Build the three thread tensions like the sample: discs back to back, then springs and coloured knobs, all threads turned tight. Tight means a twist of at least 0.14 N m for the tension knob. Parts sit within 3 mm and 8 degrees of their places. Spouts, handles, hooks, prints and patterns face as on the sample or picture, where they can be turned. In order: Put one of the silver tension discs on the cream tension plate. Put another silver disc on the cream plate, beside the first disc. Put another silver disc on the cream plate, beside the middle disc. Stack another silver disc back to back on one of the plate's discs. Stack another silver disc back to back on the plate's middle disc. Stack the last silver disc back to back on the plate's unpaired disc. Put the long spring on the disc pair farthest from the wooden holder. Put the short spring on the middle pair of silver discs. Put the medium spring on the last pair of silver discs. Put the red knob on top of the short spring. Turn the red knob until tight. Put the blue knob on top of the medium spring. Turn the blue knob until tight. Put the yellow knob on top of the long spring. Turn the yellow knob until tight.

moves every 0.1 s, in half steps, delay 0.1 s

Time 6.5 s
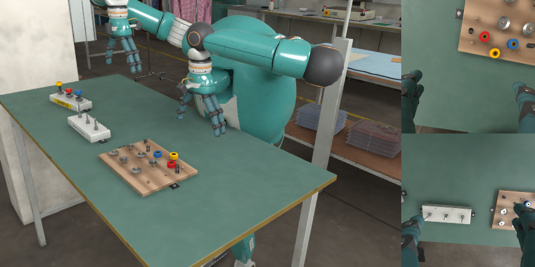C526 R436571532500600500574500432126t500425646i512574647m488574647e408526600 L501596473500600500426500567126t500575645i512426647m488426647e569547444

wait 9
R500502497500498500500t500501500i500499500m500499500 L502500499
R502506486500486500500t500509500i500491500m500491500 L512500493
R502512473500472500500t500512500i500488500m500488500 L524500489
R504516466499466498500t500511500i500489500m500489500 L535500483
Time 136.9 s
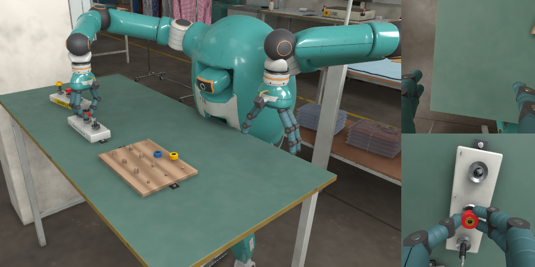C526 R404614531500600500432500427014t500485644i512514646m488517646e402545605 L546596451501600500426500567126t500575645i512426647m488426647e619536465

R497498502502604499500i500482492m500475489e501492502
R497498502502606499500
R498500504502606499500
R498500504500596500500
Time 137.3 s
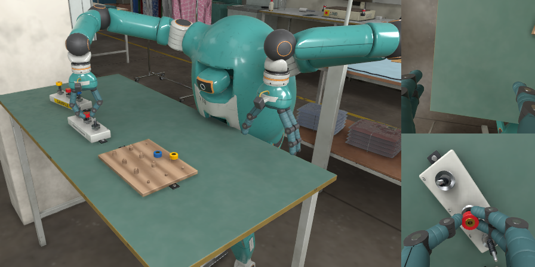C526 R404614530500600500400500496012t500485644i512511645m488518646e402545604 L546597451501600500426500567126t500575645i512426647m488426647e619536465

R499498506500562500500
R500498507502526499500i500487493m500473487
Rt500527485i500489495m500471487
hold
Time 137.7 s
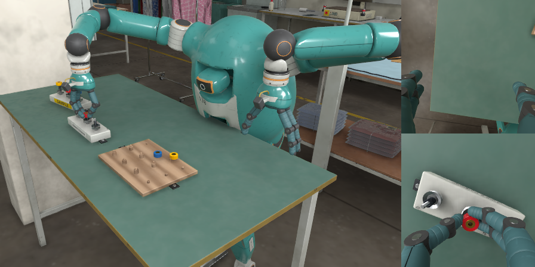C526 R403614529500600499408500540010t500486644i512508644m488519647e402545604 L545597451501600500426500567126t500575645i512426647m488426647e619536465

Rt500521489i500492496m500477490
Rt500507497i500497498m500492497
R503496510t500499500i500501500m500501500
Rt500498500i500502500m500502500
R503494510503500500500t500497500i500503500m500503500
R503482510503496500500t500496500i500504499m500503500
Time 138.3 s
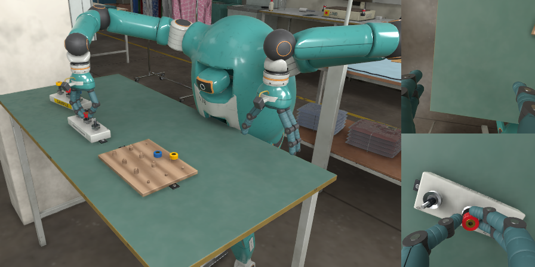C526 R403614529500600499409501541015t500483645i512510645m488522647e402545604 L545597451501600500426500567126t500575645i512426647m488426647e619536465

R506468505503490500500t500494500i500512500m500504500
R522460493500478500500i500513500m500502500e504480492
R542466475500468500500t500496501i500511501m500499500e504484472
R551482461500464500500i500505501e503494458
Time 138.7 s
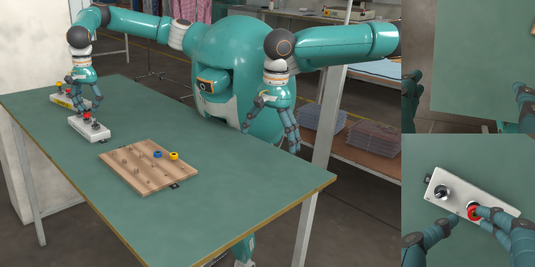C526 R408607527500600500404500527029t500477645i512523646m488525647e403541601 L546596451501600500426501567126t500575645i512426647m488426647e618536465

R556498454500464500500i500501501e504498449
R558508458500464500500t500499500i500499501
R560510456500464500500
R559510455500466500500
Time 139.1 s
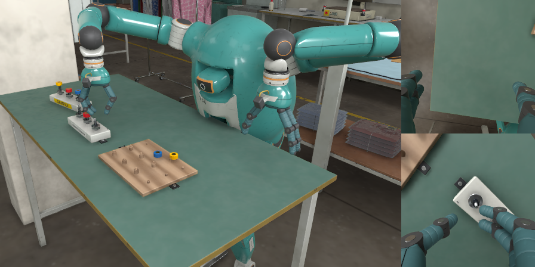C526 R419607519500600500400500503030t500476645i512524647m488523647e404541593 L545596451501600500426501567126t500575645i512426647m488426647e619536465

R559508455500466500500
R559508455500464500500
R560510456500464500500
R560510456499464498500e519504443
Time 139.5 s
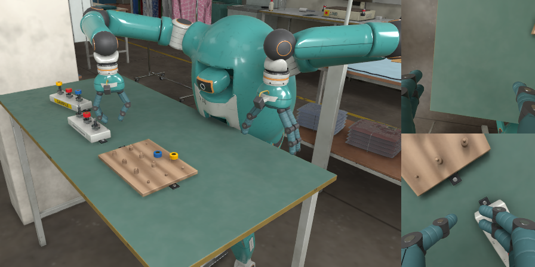C526 R432609509500600501403500476030t500476645i512523647m488523647e406544580 L545596451501600500426501567126t500575645i512426647m488426647e619536465

R557510456499464498500
R557510456500466500500
R559508455498466501500
R559508455498464501500
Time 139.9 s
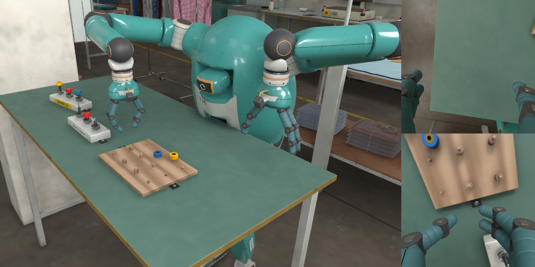C526 R445611499500600501413500451030t500476645i512523647m488523647e411545567 L545596451501600500426501567126t500575645i512426647m488426647e619536465

R558510458499464498500
R558510458499466498500
R557512456500466500500e541506445
R557512456500466500500e544504446
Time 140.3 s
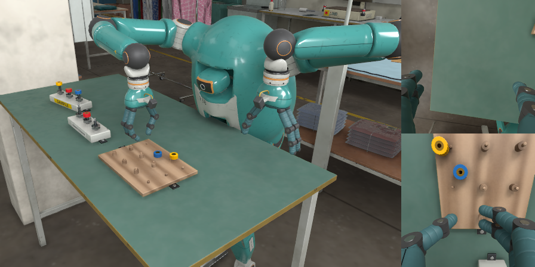C526 R458614489500600500429500430030t500476645i512523647m488523647e418548555 L545596451501600500426501567126t500575645i512426647m488426647e619536465

R555514457500466500500
R543518467500468500500
R527518479497474500500
R514514492
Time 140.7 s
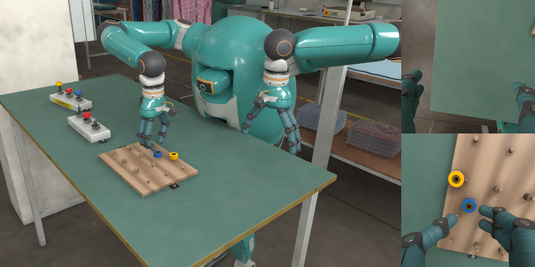C526 R468617481500600501448500415030t500476645i512523647m488523647e427550544 L546596451501600500426501567126t500575645i512426647m488426647e619536465

hold
R500500500500500500500
hold
R500502500
R500510500
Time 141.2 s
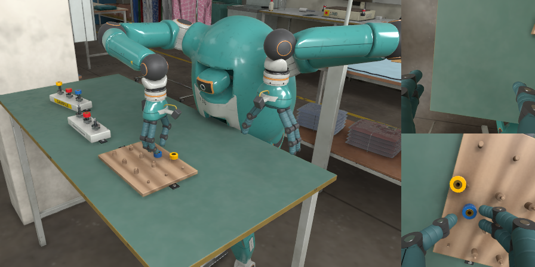C526 R470618481500600500451500413030t500476645i512523647m488523647e428551543 L545596451501600500426500567126t500575645i512426647m488426647e619536465

R502522499
R500526497
R500524500
R500516500
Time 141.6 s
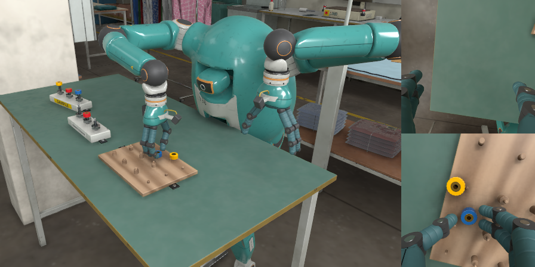C526 R470623480500600500451500413030t500476645i512523647m488523647e429554542 L545596451501600500426500567126t500575645i512426647m488426647e619536465

hold
Rm500501500
Rt500504500i500495500m500496500
Rm500495500
Rt500504500i500495500
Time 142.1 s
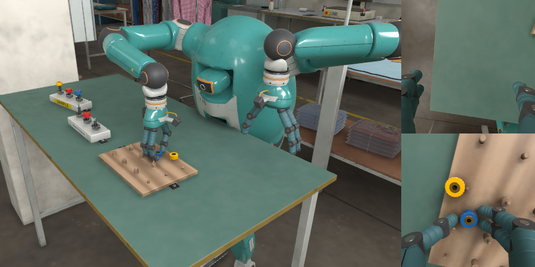C526 R470624480500600500451500413027t500477645i512522647m488521647e429555542 L545596451501600500426500567126t500575645i512426647m488426647e619536465

Rt500504500i500495500m500495500
Rt500504500i500495500m500495500
Rt500504500i500495500m500495500
Rt500499500i500494500m500499500
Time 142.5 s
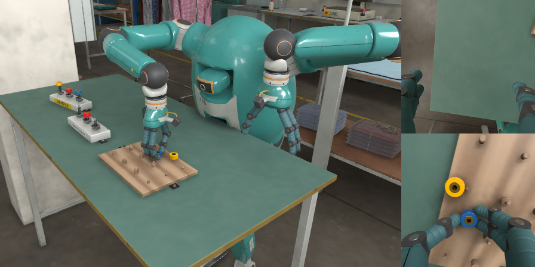C526 R470624480500600500451500413019t500481646i512517647m488517647e429555542 L546596451501600500426500567126t500575645i512426647m488426647e619536465

Rt500503499i500498499m500498499
Rt500507498i500496498m500495498
Rt500508497
Rt500508497i500495498
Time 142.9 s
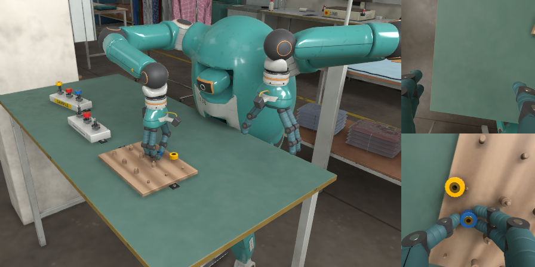C526 R470624480500600500451500413017t500482646i512516647m488516647e429555542 L545596451501600500426500567126t500575645i512426647m488426647e619536465

Rm500495498
Rt500506498
hold
hold
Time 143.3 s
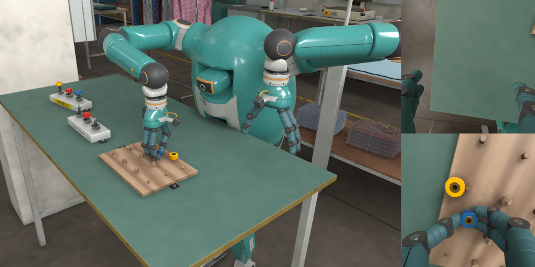C526 R470624480500600500451500413016t500482645i512516647m488516646e429555542 L545596451501600500426500567126t500575645i512426647m488426647e619536465

R495488504500492500500
R489478509500482500500
R470472520500474500500
R453474531500468500500
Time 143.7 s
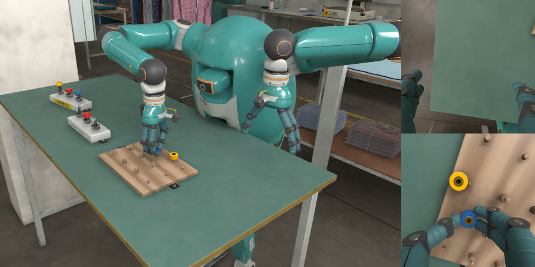C526 R468621482500600500459500409016t500482645i512516646m488516646e428554543 L546596451501600500426500567126t500575645i512426647m488426647e619536465

R444478538499464498500e458482547
R441482541500464500500
R439482539500464500500
R441484538502464499500
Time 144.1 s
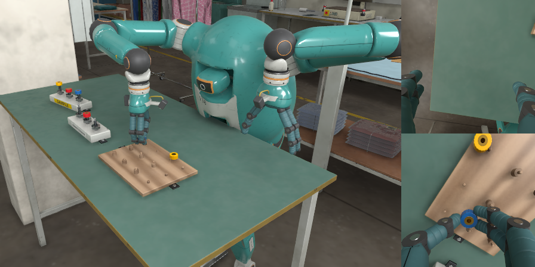C526 R455616490500600500484500401016t500482645i512516646m488516646e419550553 L545596451501600500426500567126t500575645i512426647m488426647e619536465

R439484539500464500500
R439482542500464500500
R439482542501464502500
R441484541501464502500e477486553
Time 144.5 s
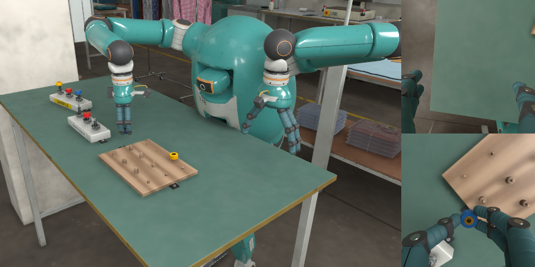C526 R442612499500600500512500401016t500482645i512516646m488516646e411549565 L545596451501600500426500567126t500575645i512426647m488426647e619536465

R441484538500464500500e478486557
R441482538500464500500
R441484541501464502500
R441484541501464502500
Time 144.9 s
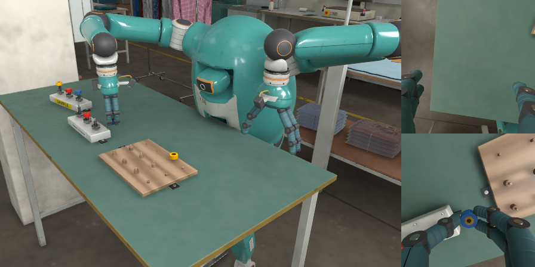C526 R429609507500600500538500408016t500482645i512516646m488516646e406547577 L545596451501600500426500567126t500575645i512426647m488426647e619536465

R439486539500464500500
R441488538500466500500
R453498531500470500500
R470508520500468500500
